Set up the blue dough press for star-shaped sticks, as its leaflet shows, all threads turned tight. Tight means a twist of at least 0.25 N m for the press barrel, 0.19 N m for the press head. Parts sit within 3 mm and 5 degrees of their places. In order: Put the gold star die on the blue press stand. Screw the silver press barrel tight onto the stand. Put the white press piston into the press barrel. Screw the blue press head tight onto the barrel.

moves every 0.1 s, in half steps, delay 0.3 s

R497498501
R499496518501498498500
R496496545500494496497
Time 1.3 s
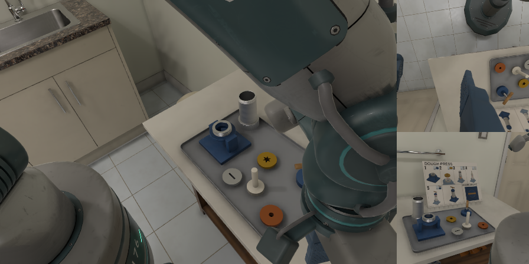C545 R521601278501600500485500599090e452470292

R494494571502492492500
R494492592503488490500
R495492602504486489500
R494492606506486490496
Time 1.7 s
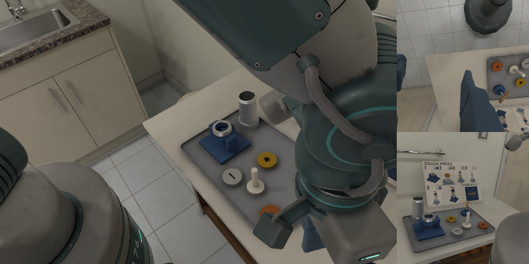C545 R521601284503600500482500598087e451470294

R494492604508486491500
R495492605508486491500
R495492605509486489500
R494492606509484489496
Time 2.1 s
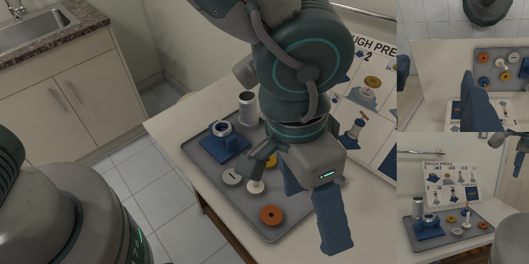C545 R520599306510599504472499596083e447467301

R494492604508486491500
R495492605508486491500
R495492605509486489500
R494492604511488490496
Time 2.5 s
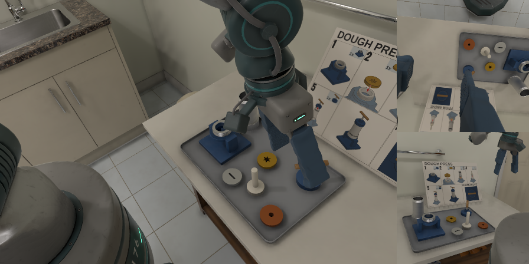C545 R520598326516598509463498593079e443466308

R494492604510488492500
R495492605510488492500
R495490605510490492500
R495490602510490492497
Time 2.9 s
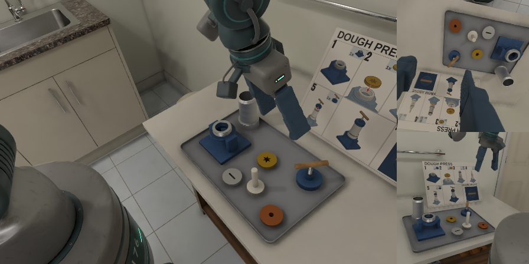C545 R519597351522596516453496588075e442467315

R496492588508492491500
R497494571507494492500
R496494545
hold
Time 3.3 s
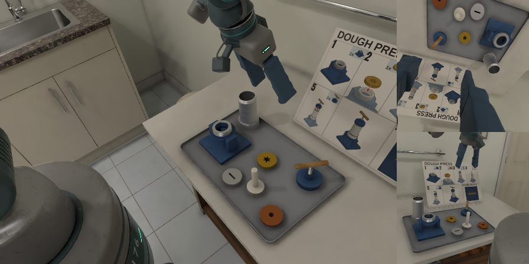C545 R518596374527594523446495584072e442468322

R499496502503500499500
R499496497
hold
R497500498
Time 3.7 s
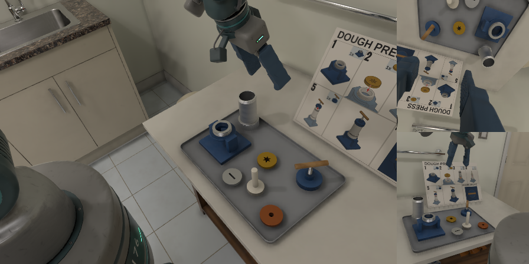C545 R518595382529592525444494583072e443469326

R498508499e503512499
R499518497e503522499
R498526496e503532499
R498534496e503538499
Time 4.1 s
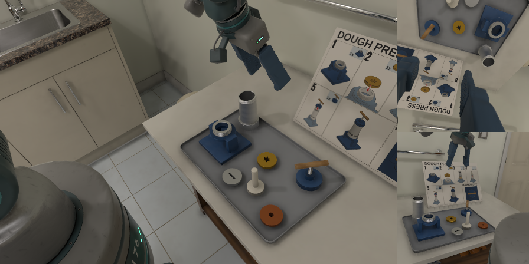C545 R518595382529592526445494583072e443469326

R497544498e505544503
R498550499e509546505
R499544497e507544504
R499538497e504542500
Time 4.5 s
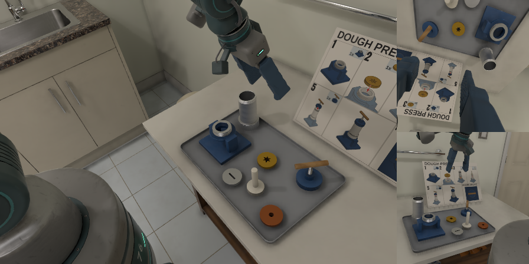C545 R518603382529592526445494583072e443475326

R498536496e503542499
R497538498e502542501
R498536499e502542501
R498538499e503542502
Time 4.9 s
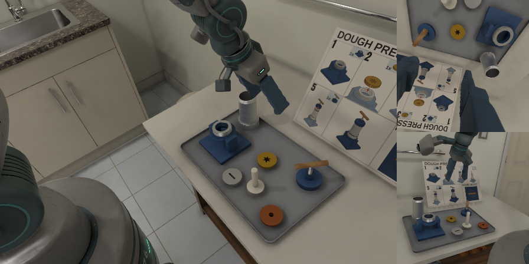C545 R518613382529592526444494583072e444485327

R499536497e503542499
R499538497e503542499
R499536497e503542499
R498540499e503542502
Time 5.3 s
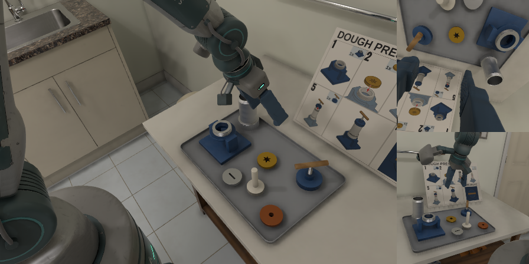C545 R518622382529592526445494583072e444494327

R498538499e502542501
R497538498e502542501
R498536496e503542499
R499538497e503542499
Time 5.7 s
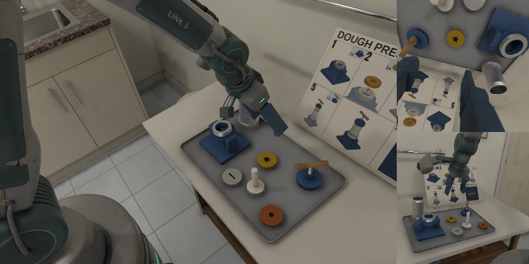C545 R518631382529592526445494583072e444503327

R498536499e502542501
R498538499e502542501
R498538499e502542501
R499540497e503542499
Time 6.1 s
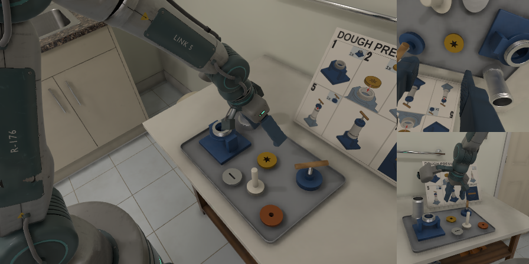C545 R518640382529592526445494583072e444512326

R499536497e501542498
R499534497e499542497
R498526499e496540495
R497518498e497528498
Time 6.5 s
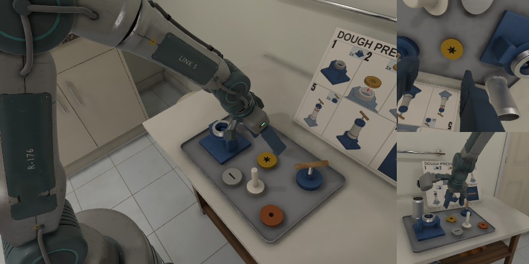C545 R518649382529592526444494583072e444521327

hold
R498500499
hold
hold
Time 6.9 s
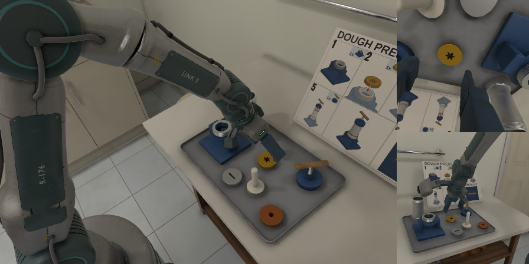C545 R518654382529592526445494583072e442528326

hold
R499502497
R501516498
R504532500
R506542501
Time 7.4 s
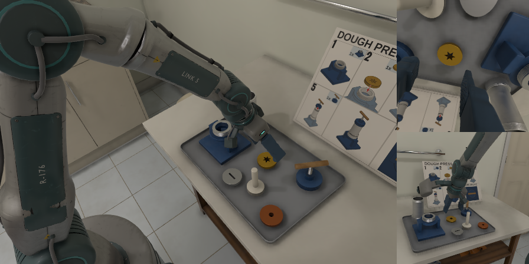C545 R518655382529592526445494583072e443528326

R504544500
R504538498503498499500
R503528495
R501516494
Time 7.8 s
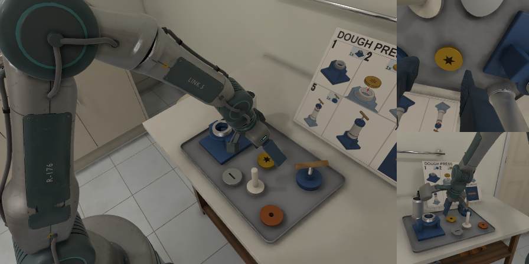C545 R519661382529592526444494583072e447531329

hold
hold
R498498499
R498498499500500500460
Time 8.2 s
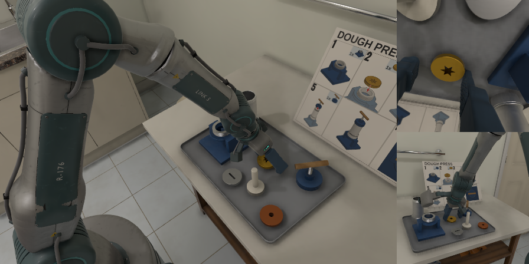C545 R520668381528592527444493582072e451534331

R498498499500500500460
R498498499500500500460
R498498499500500500460
R498496499500500500460
R498496499500500500490
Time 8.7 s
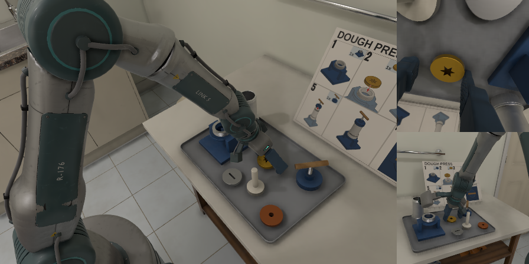C545 R520668381529592527444493582069e451534331

R499496497500500500490
R499498497500500500490
hold
hold
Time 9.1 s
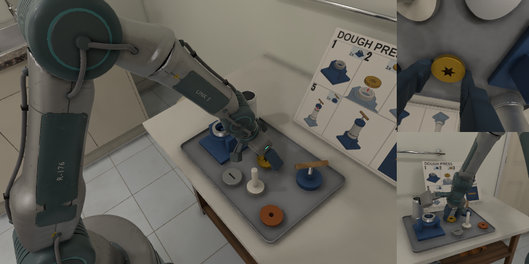C545 R520668381528592527444494582054e451534331

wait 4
R498496499
R498494496
hold
hold
hold
R498474499
R496448500
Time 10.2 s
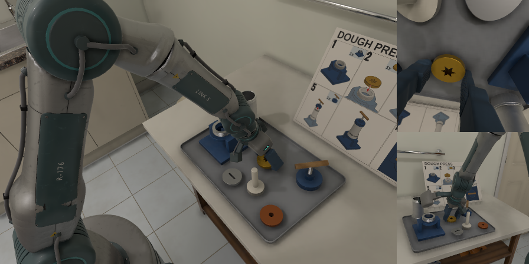C545 R520668381528592527444493583054e451534331

R487424506500502500500
R477416514
R460422527500504500500
R444434539500504500500
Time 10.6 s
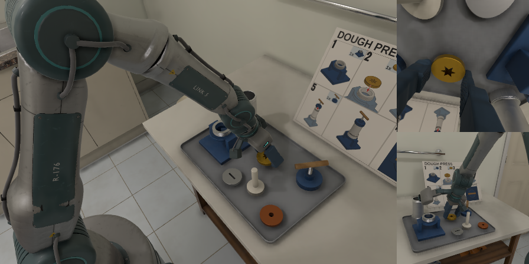C545 R520665381529592527444493583054e448532329

R434450547499504502500
R430462551501504503500
R430470554502506501500
R432474550
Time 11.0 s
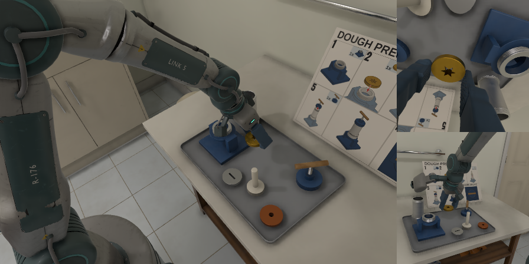C545 R511647388529592526446493584054e436526325

R443480540502502501500
R457484528501502503500
R477490514501502503500
hold
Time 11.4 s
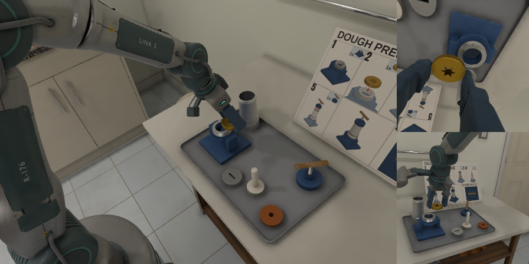C545 R497640399530592525449493586054e427524325

R498498499
hold
R498500499
R499518502
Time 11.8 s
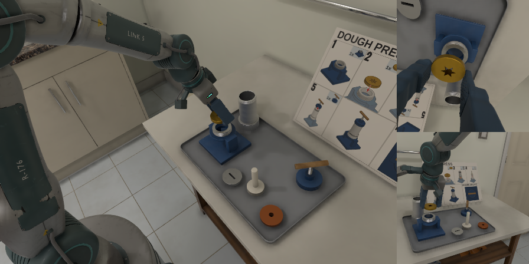C545 R491638404529592525451492587054e425523325

R499536506
R499540506499500497500
R499532502
R498522499
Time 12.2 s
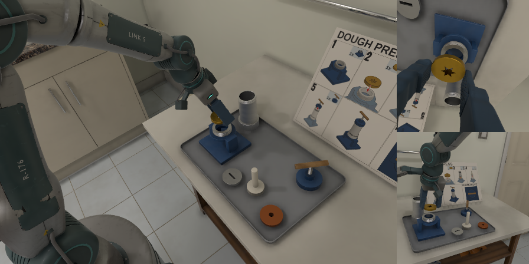C545 R491640404529592525451492587054e426524326

R498516496
hold
R499502497
hold
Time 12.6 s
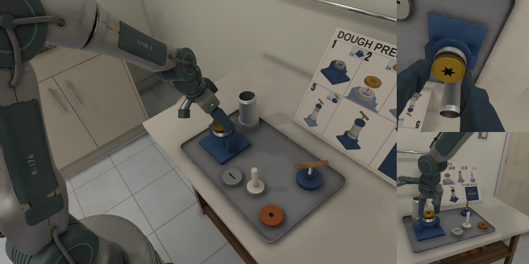C545 R491648405530592525450493587054e429526331

hold
R499502497500500500510
hold
hold
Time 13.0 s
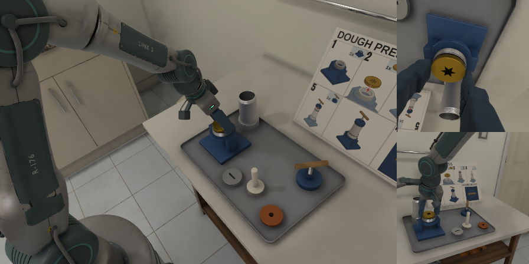C545 R491649405530592525450493587054e429526331

hold
hold
hold
R498494499
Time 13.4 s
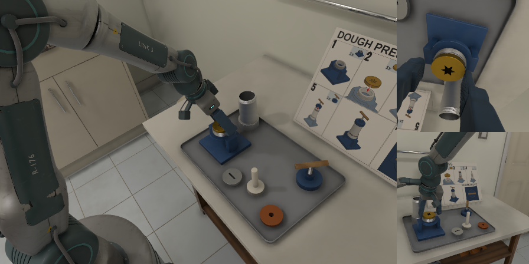C545 R491649405530592525450493587064e429526331

R497476501
R497456501
R497446498
R497454498
R498476499
hold
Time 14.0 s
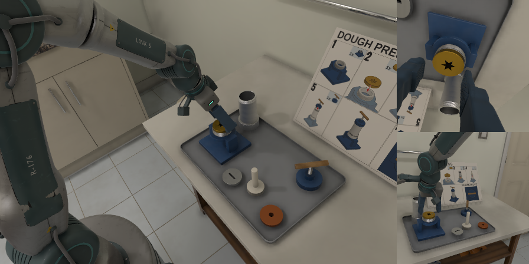C545 R491644405530592525450493587064e428525329

hold
hold
R506494501490478501500
R514488504480454502504
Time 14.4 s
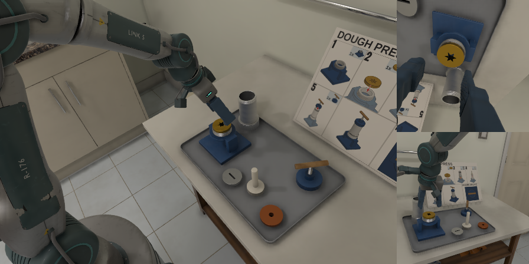C545 R491639406530592525450493587064e426524327

R523486509473432502500
R525484508471418501506
R529482510472410504500
R529480510472408504503
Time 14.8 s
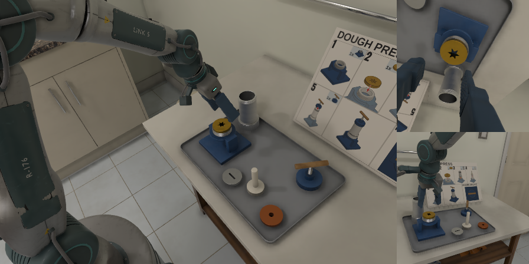C545 R493638406525594522437499577064e428525328

R532482510475408503500
R530482509478408505500
R530488509481408508500
R528496508484414507503
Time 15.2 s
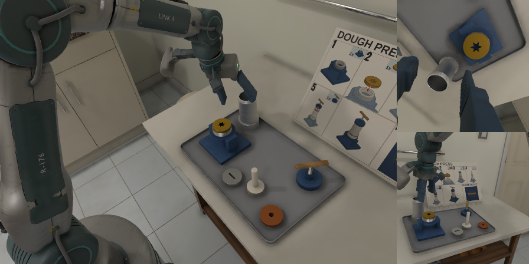C545 R499635409512598513403509522073e436529335

R520514505488438504500
R510524503493464503500
R503518499497484501500
R501504498
